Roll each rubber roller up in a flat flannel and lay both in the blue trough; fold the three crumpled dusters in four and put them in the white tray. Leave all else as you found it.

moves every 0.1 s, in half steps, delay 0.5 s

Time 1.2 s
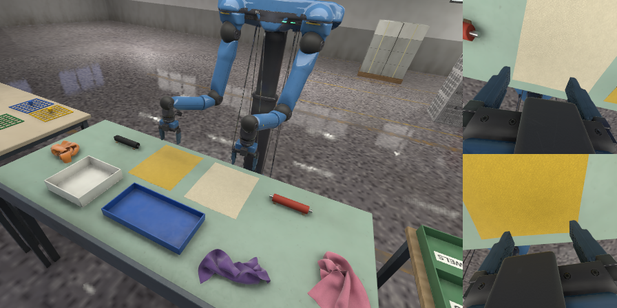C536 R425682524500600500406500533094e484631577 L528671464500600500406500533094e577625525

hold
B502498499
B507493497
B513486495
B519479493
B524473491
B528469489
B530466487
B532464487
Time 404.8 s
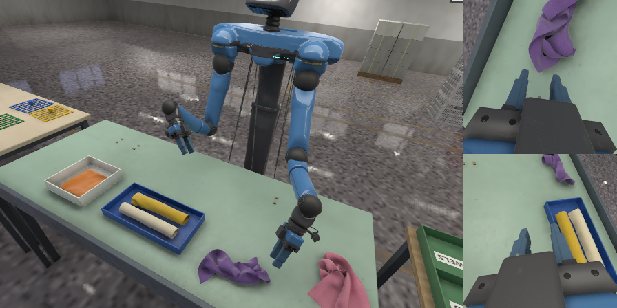C536 R463652456546563437447462424036e479664540 L552687353459583461503544590038e585646454

L496510493514476510500
L494512494514474510500
L496514493514474510500
L494516496513474513500
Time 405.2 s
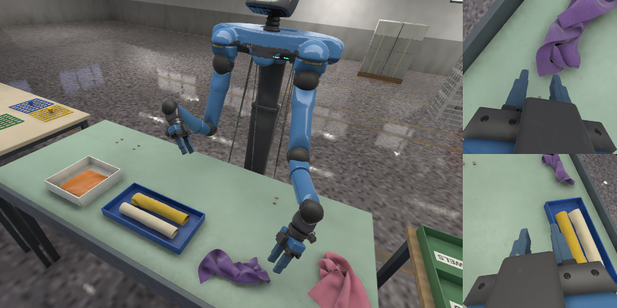C536 R463652456546563437447462424036e479664540 L551688349457583464479529593038e585642449

L495518497512474511500
L496518499511478509500
L497512497509482508500
L497508499506488506500
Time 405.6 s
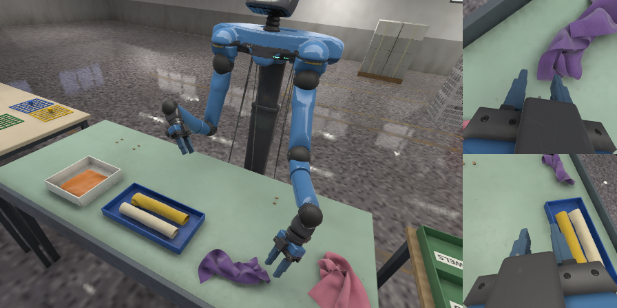C536 R463652456546563437447462424036e479664540 L549690347457583465459516590041e584640447

L500502500503494503500
hold
hold
L500500500
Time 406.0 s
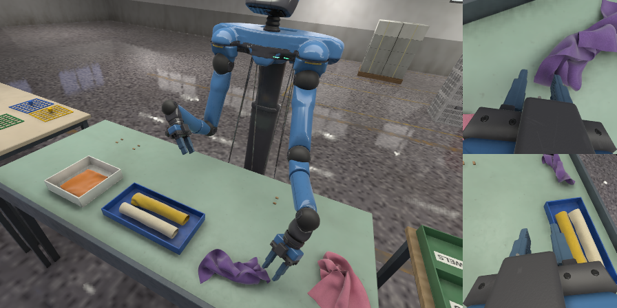C536 R463652456546563437447462424036e479664540 L548694346456583465442504581041e584639446

hold
hold
L495508497
L491516492
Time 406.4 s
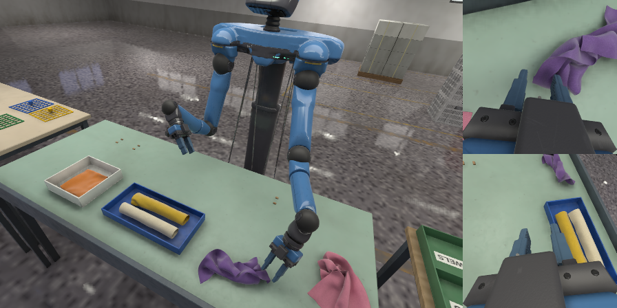C536 R463652456546563437447462424036e479664540 L548695346456583465437500578041e584638446

L491518490
L491518492
L491518492
L491520492
L491518492
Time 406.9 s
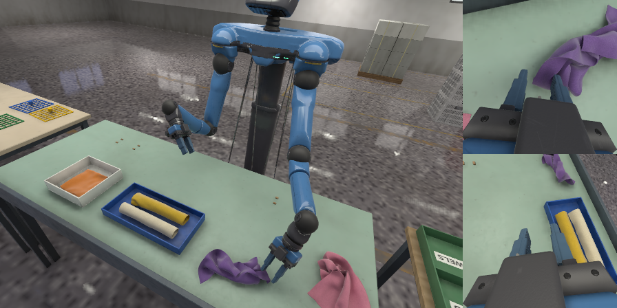C536 R463651456546563437447462424036e479664540 L547697345456583465437500578041e583638445

L492516494
L494510496
hold
hold
